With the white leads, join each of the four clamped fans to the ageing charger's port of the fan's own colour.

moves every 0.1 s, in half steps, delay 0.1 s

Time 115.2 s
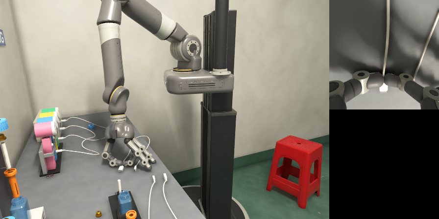C516 R456614448505597478599493490000t500487657i530617664m500509660r470608669e455451490

R500498500t500512493m500480487
R500490500t500515491m500476483r500495502
R500476500i500492505m500475482r500497501
R500466500t500514491i500494504m500476483r500496502
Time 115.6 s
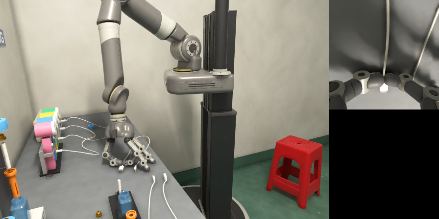C516 R456612448505597478599493490000t500488657i530611668m500509661r470600674e456449491

R500476500t500511494i500493504m500481488r500493503
Rt500508496i500492505m500486491r500492503
R500500500t500507496i500494503m500487492r500495502
Ri500496502m500486492r500499500
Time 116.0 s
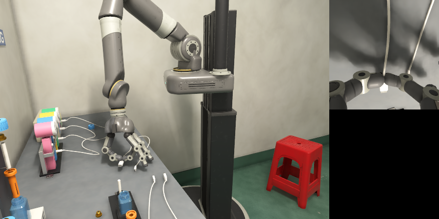C516 R456609448504597478599494490000t500488658i530602673m500509661r470593677e457447493

Rt500507496r500501500
R500502500i500498501r500502499
R500518500
R500532500
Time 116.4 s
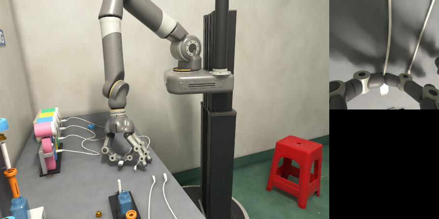C516 R456609448504597478599494490000t500488658i530599675m500508661r470593677e457448492

R500524500
Rt500508495i500497501m500486491
Rt500510494m500483489
R503508501t500512493i500495502m500481487
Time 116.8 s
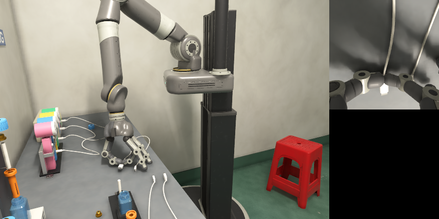C516 R455612448506597478599491491000t500488658i530602673m500508661r470594676e454451493

Rm500480486r500501500
Rt500508495i500502499m500485490r500509496
Rt500502498i500512493m500496496r500520489
Rt500497500i500519487m500504499r500526483
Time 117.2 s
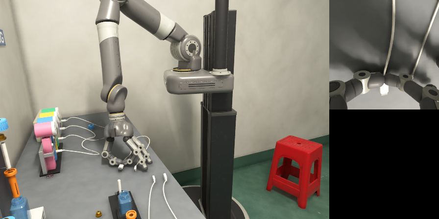C516 R455612448507597478599491491000t500489658i530602672m500508661r470599674e453451494

Rt500496500i500513491m500505499r500522485
Rt500496500i500514489m500505500
Ri500508494m500503500
R498500501499500503500t500499500m500501500
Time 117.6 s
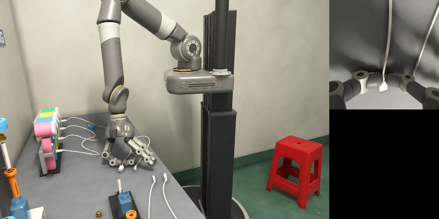C516 R456613448505597478599493491005t500485658i530621659m500513660r470624658e456450490

R500498500
R500486500
R498476501
R500482500
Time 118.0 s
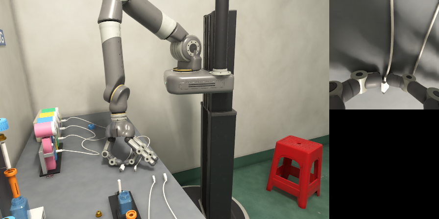C516 R456611448504597477599494491006t500484658i530625657m500514660r470624657e457448491

R502494499
hold
hold
R499486498495502496500
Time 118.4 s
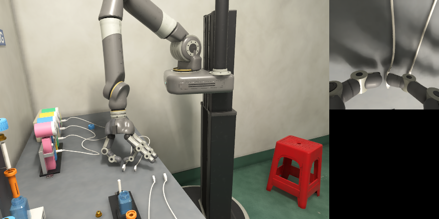C516 R456610448504597477599494491006t500484658i530625657m500514660r470624657e457447491

R501474494491504494500
R502474492497504492500
R504482488505504492500
R502490489506502494500
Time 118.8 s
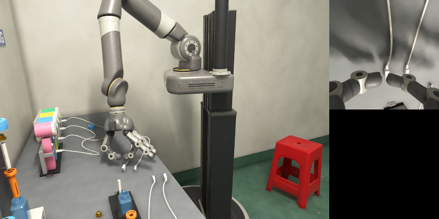C516 R456605447507597475599489488006t500484658i530625657m500514660r470624657e454446500

hold
hold
hold
hold
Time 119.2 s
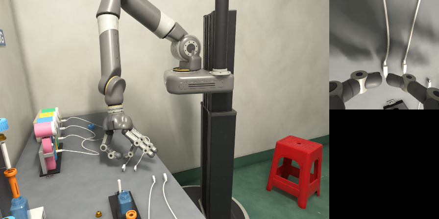C516 R456604446509597477598488487006t500484658i530625657m500514660r470624657e454446501

hold
R509514496500494500500
R516528492500490500500
R512532492498492501500
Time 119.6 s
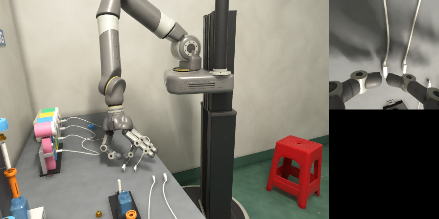C516 R458606445510597477599488490006t500484658i530625657m500514660r470624657e453449498

R504528495
R494516499
R489508502
R487506502t500498503
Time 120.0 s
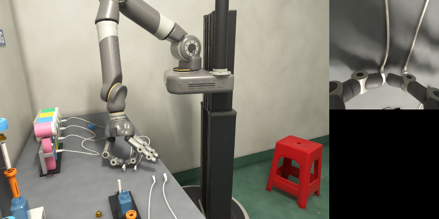C516 R458611444510597477599488493003t500487655i530625657m500514660r470624657e452452496

R486504500t500497504
R488504500
R491504501t500497503
R491502501t500499500
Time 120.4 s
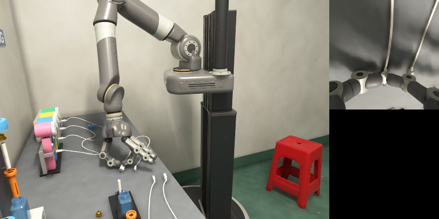C516 R455612445510597477599488493006t500485658i530625657m500514660r470624657e450453498

R491504501t500500499
R493504500t500501499
R497504499
hold
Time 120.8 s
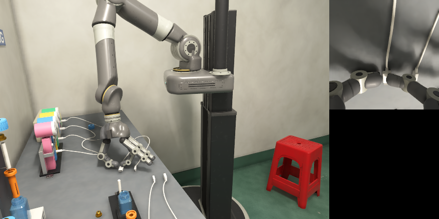C516 R453612445510597477599488493006t500484658i530625657m500513660r470624657e449454499

Rm500500501
hold
Rm500500502
hold
R504502507502496506500
R506502513500494512500
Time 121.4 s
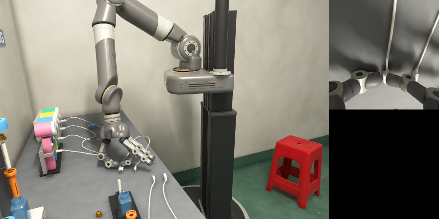C516 R454612445509597477599490494004t500484658i530625657m500512659r470624657e450453497

R506504513501496509500m500501502
R505504516
R503508512
R502510506m500502502
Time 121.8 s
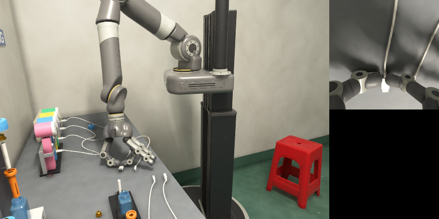C516 R454613448505597478600494496004t500484658i530625657m500512660r470624657e454451492

hold
R499504498m500501500
R501504497
R501506497
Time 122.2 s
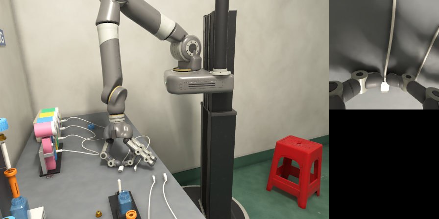C516 R455614448505597478600494496005t500485657i530625657m500513661r470624657e454452491

Rm500500499
hold
Rt500499502
hold
Rt500502502m500496501
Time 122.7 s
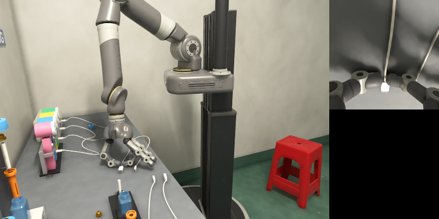C516 R454614448505597478600494496004t500486657i530625657m500513660r470624657e454452491

Rt500503501
Rt500503501m500495500
Rt500503501m500495500
Rt500499501m500499500
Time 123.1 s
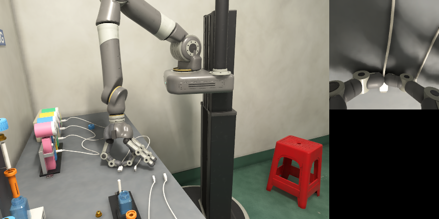C516 R455614448505597478600494496000t500488657i530625657m500510660r470624657e454452491

Rt500501500i500498502m500496498r500498502
Rt500504498i500494505m500492496r500494505
Rt500505497i500493506m500490494r500493506
Ri500493506r500492506
Ri500492506r500492506
